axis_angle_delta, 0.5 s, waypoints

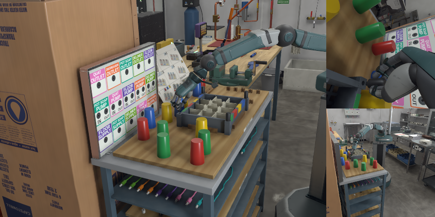R 704 -482 124, -5 -42 -91, 99 -12 0, 13, tips 15 32 124, 24 60 125, 6 60 125. Base. Camera 1746 520 689, -63 -68 -37, -72 70 -5

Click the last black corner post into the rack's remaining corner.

position: 0.0 0.3 -0.4; rotation: 0.18 -0.80 0.56 0.1; gripper: 0.0; thumb: 0.1 0.9 -0.2; index: -0.1 -0.5 -0.2; middle: 0.0 -0.4 -0.2
base: 0.0 0.0 0.0
